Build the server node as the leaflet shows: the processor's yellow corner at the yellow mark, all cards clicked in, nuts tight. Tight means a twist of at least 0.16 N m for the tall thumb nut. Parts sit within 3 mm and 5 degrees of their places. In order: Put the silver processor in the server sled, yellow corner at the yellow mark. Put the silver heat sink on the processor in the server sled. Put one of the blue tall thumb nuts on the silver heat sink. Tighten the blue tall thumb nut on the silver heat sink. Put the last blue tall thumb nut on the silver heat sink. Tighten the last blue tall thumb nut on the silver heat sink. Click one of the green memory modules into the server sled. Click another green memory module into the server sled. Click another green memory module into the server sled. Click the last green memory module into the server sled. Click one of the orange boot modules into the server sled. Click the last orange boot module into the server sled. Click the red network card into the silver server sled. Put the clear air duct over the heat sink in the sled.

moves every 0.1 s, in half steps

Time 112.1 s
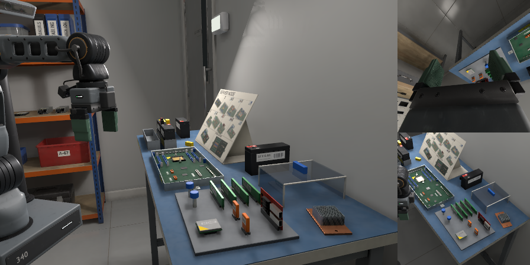C512 R438537418500600499530501595094e357492443

hold
B505500498
B516500492
B531500484
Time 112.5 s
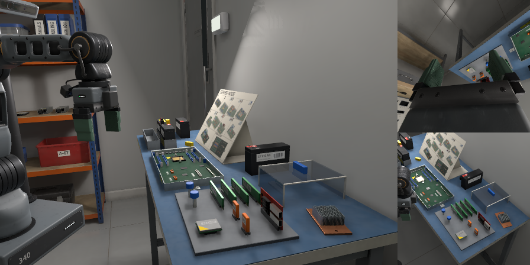C512 R442537416501600499531501595094e360492442

B544499477
B552499473
B555499473
B554499474
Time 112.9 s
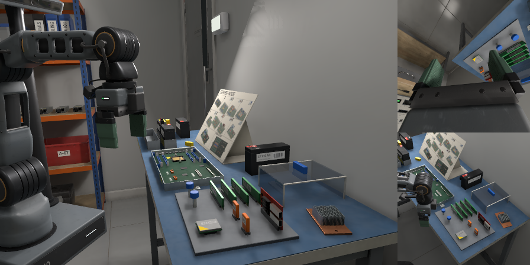C512 R461537400500600499539500592094e380492433

B549499476
B538499482
B523499489
B509500498
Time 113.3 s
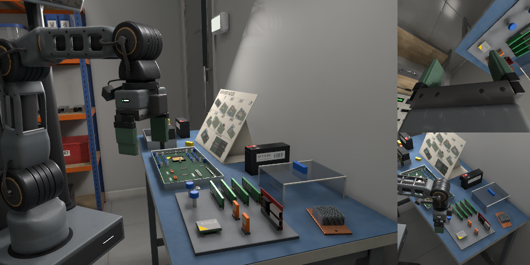C512 R472537388500600500544500590094e395492425

B504500508
B507500520
B512500533
B517500544
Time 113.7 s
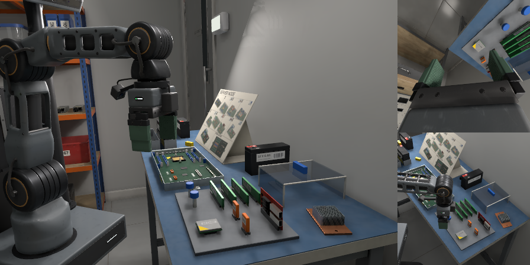C512 R477537393500600499539500592094e399492425

R501500503 B522501554
B525501562
B528502569
B530502573
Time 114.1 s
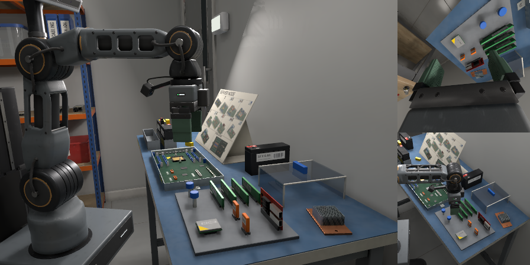C512 R495537411500600499518500598094e410492426

B531502575
B531502575
B530502574
B528502571
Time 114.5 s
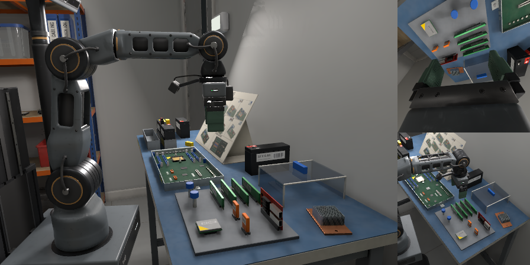C512 R509537432500600500498500600094e424492430

B526502565
B523502556
B520501546
B515501534
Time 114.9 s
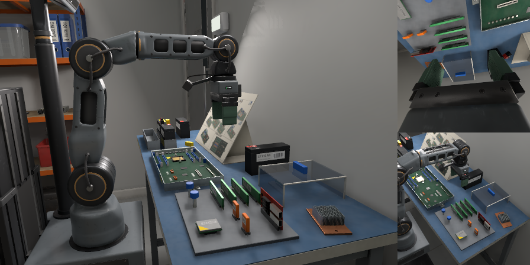C512 R518537454501600500479501598094e434492435

B510501523
B505501513
R501500498
hold
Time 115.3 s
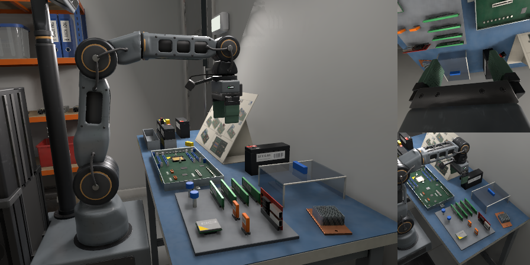C512 R519537458501600500476501597094e437492437

hold
R500500500
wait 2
R498502495 B500500500
R493516471501500498500
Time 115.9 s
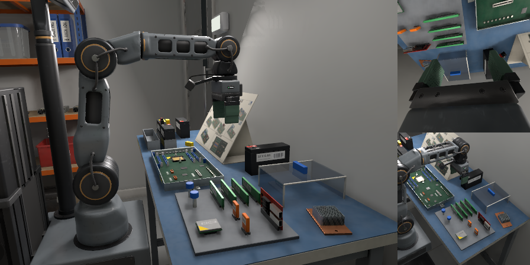C512 R519537457501600500476500597094e437492437

R488530443503502495466
R481540421501502494500
R480548412501502494500
R478550406502502492500
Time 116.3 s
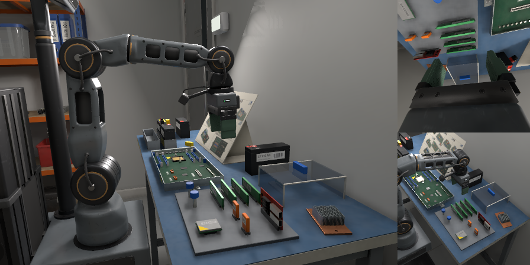C512 R515546441505600501477500597082e428492435

R478550406502502492500
R478550408500500491500
R478552406499500493500
R479552409501502494500
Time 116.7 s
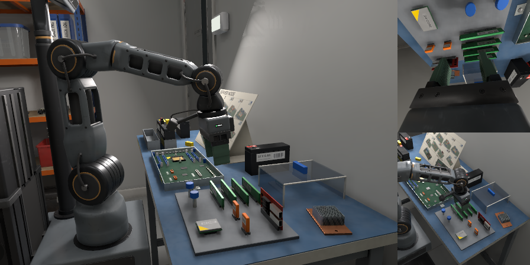C512 R510558421511599503478500597060e423492436

R480556412501502494500
R482564417499502493500
R484570425499502493500
R488568448
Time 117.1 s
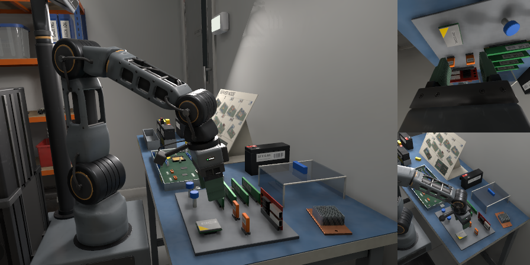C512 R505572402516599504479500598060e427492436

R494560469
R498536487500500500500
hold
R500500500
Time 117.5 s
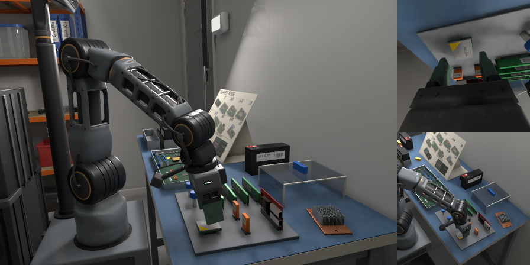C512 R504580398517599504479499598060e431492434

hold
hold
hold
R500512500498500499500
R501526498
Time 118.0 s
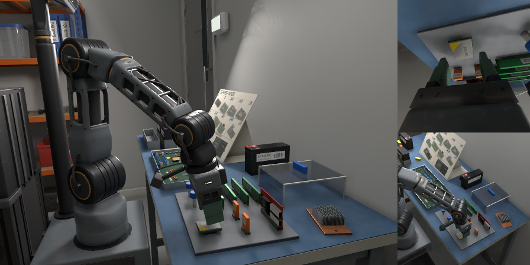C512 R504581398517599503479500598060e431492433

R502530501
R500526500499500497500
R500516500
hold
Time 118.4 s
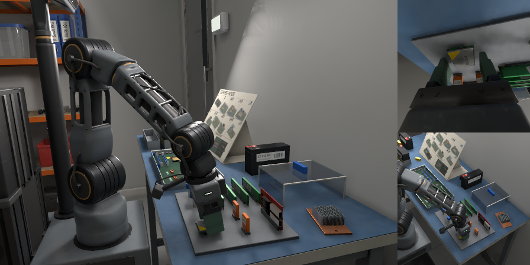C512 R504587398518598503479501598060e434492432

hold
R500500500500500500481
hold
hold
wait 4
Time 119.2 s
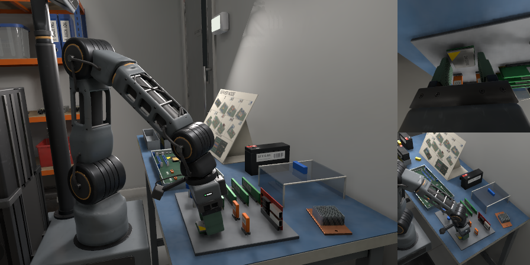C512 R505587398518598503479501598049e434492432

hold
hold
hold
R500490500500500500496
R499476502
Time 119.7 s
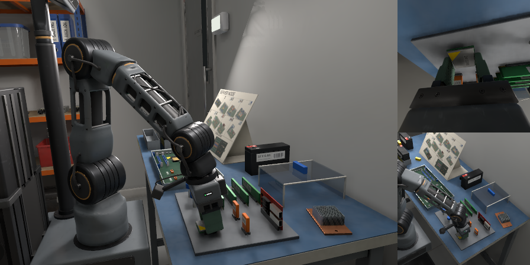C512 R505586398518598503479501598044e433492432

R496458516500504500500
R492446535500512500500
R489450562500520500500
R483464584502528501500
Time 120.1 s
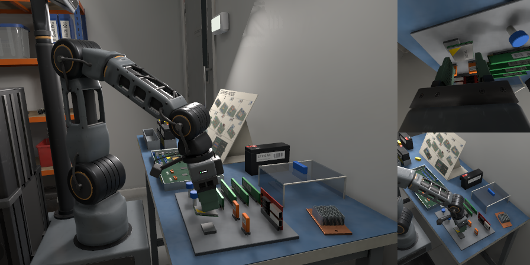C512 R503576406519598501488502599045e423492437

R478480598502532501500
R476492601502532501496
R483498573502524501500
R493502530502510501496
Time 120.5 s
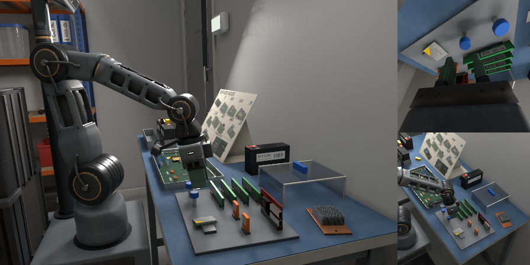C512 R499573426518598497510501599036e411494437

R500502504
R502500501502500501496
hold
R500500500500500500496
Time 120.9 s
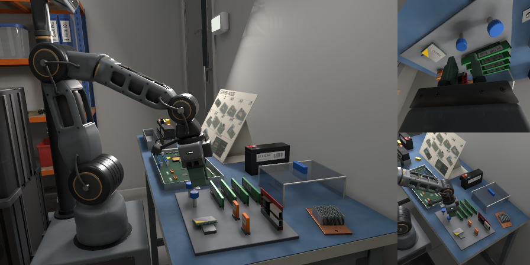C512 R499573426518598498511500599028e411494437

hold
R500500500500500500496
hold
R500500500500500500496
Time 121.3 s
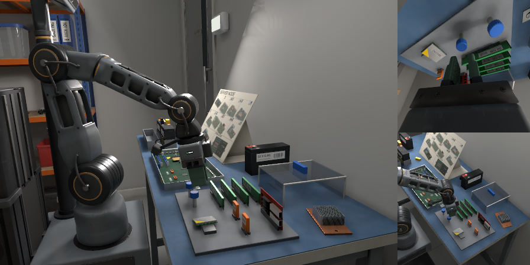C512 R499573426518598497511501599020e411494437

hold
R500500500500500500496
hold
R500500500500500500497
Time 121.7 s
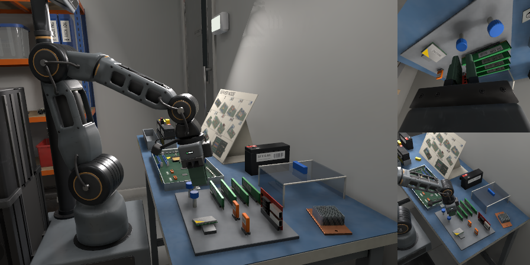C512 R499573426518598497511501599012e411494437

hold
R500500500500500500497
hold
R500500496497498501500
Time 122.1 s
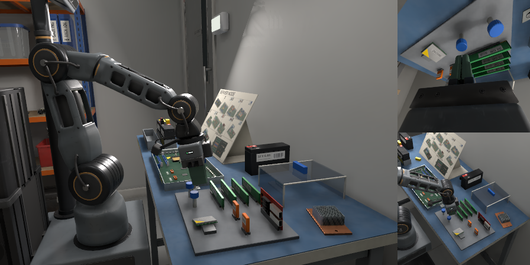C512 R499573426518598497511501599001e411494437

R502500483493492501500
R505502471490484501540
R507502463486480501540
R507502458482478499540
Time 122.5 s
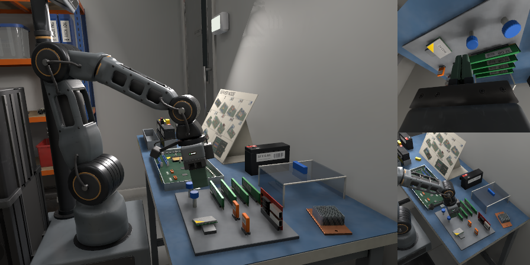C512 R500573421517598492501508600001e413494437

R508504456483478498540
R508508456483478498540
R508514456483478498540
R507522463485480499533
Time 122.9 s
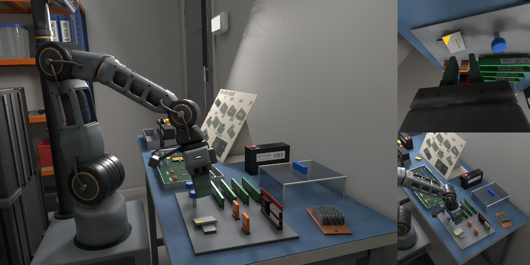C512 R501575412521596483486520597023e415493438

R505532475489486499500
R501532485494492499500
R501518494496496498500
hold
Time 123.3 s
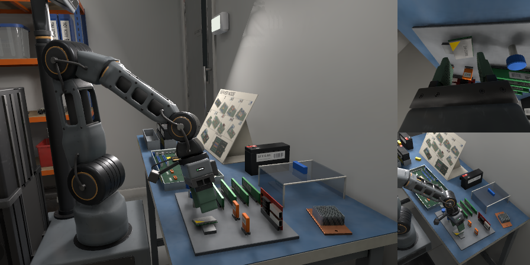C512 R502581407523595479476526594052e419493437

hold
R500500500
R501506498
R501518494503500499500
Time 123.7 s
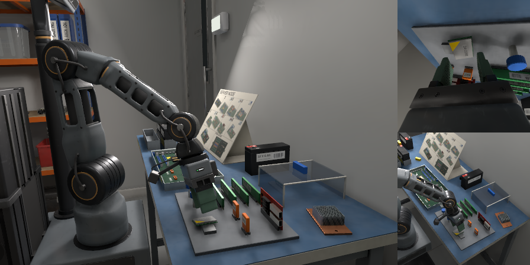C512 R502581407524595479477527593052e419493437

R502528492
R502528492
R502520496
R501510498
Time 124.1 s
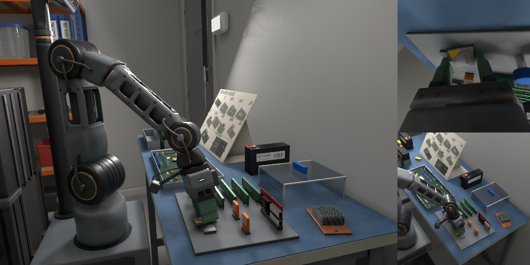C512 R502587406524595480477526594052e424492436

R500504500500500500488
hold
hold
hold
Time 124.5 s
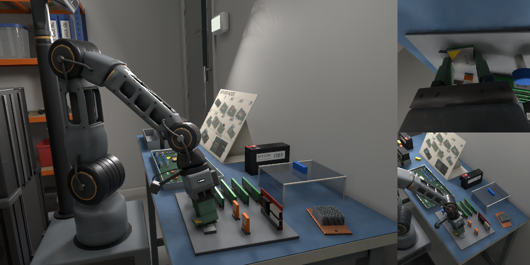C512 R502587406524595480477525594045e424492436

hold
hold
R501502498501500498493
R501502498499500497504
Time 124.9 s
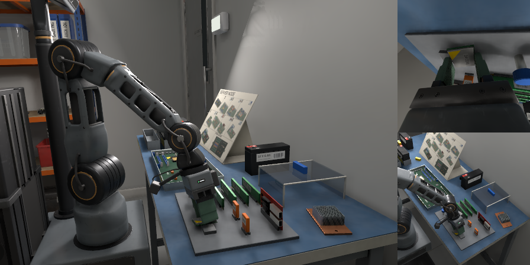C512 R502587406524595480477525594044e424492436

hold
R501502498500500500500
hold
hold
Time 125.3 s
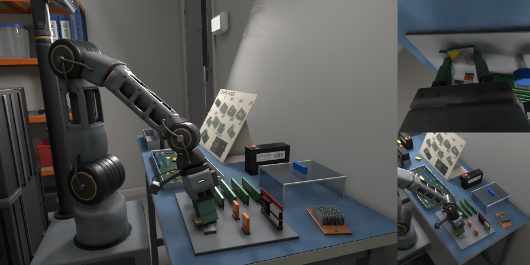C512 R502587406524595480477525594044e424492436

hold
R501490498500500500505
R500476500
R498450512500504500500
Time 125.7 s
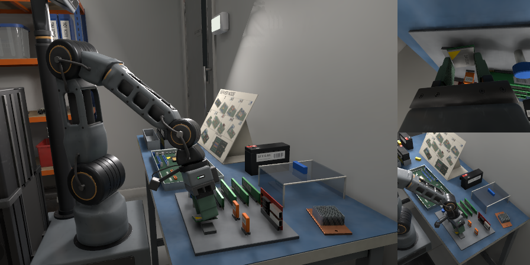C512 R502583406524595480478525594044e422492437

R494434528500510500500
R488436555502518501500
R483448577505528503500
R480464590506532501500
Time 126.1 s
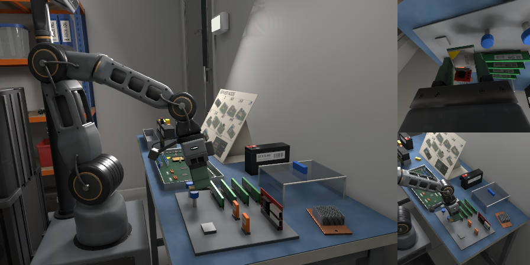C512 R500570419520595478494524597044e411494437

R479480596506534501500
R478490598506534501500
R478496598507534499500
R478502598507536499500
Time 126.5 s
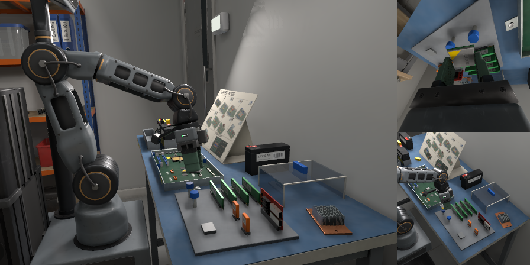C512 R496568438516596477516520597044e410495430

R478506598507536499500
R478508598507534499500
R477510599507534499500
R478512598507536499500
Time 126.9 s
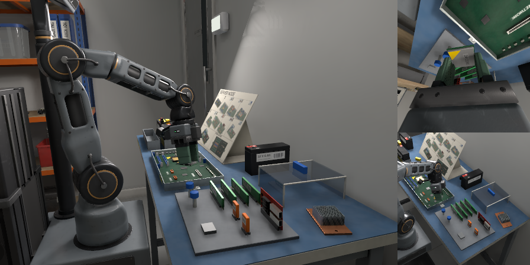C512 R491570462511597478544515589044e418493428

R478512598507536499500
R479512600506534497500
R479512600506534497500
R479512600506536497500
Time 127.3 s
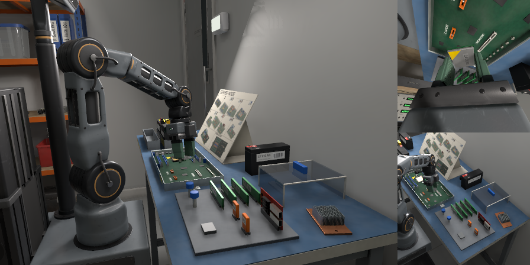C512 R486572484508598480566510574044e429492434

R478512598505536498500
R478512598506536497500
R480512599505534496500
R480512599505534496500
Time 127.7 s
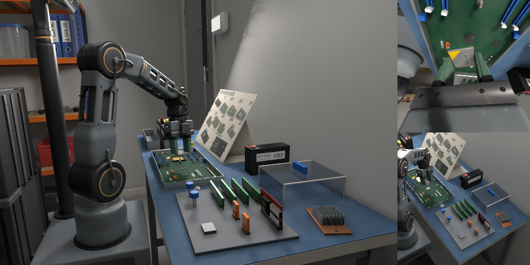C512 R482574505506598482584505554044e437493446

R480514599505534496500
R478514598505534496500
R480516594503534495500
R484526575502528496500
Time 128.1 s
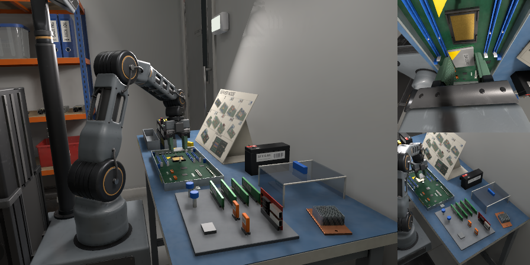C512 R478577526505598482595501532044e442498461

R487532552504520497500
R495528527503510499500
R500520509
R502512501500500500500
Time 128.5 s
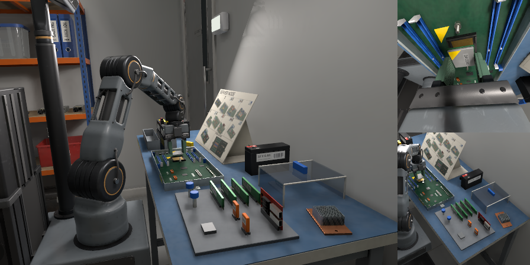C512 R477582531504598483597500525044e443501468

R500508500
hold
hold
R501500498
hold
